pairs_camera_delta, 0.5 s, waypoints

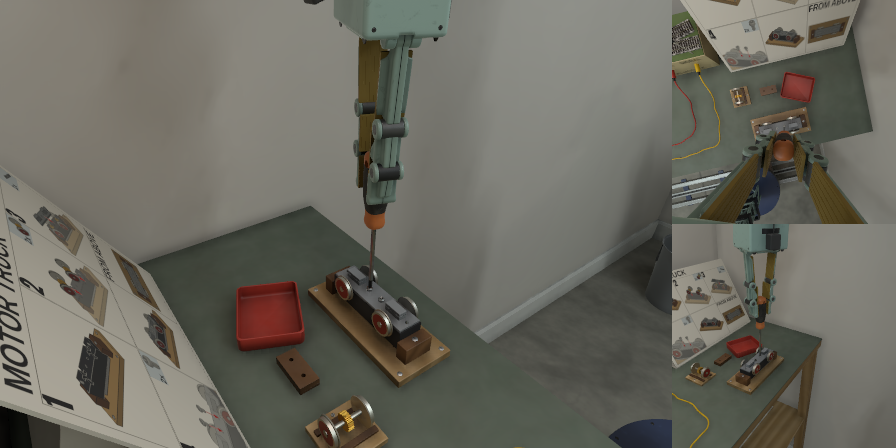R 47 -57 548, -1 84 54, -23 -52 82, 32. Camera 477, 0 -84 -54

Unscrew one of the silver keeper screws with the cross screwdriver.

position x=+0 y=+4 z=+3 rotation rx=-0.2 ry=-18.1 rz=-11.6 grip=-9
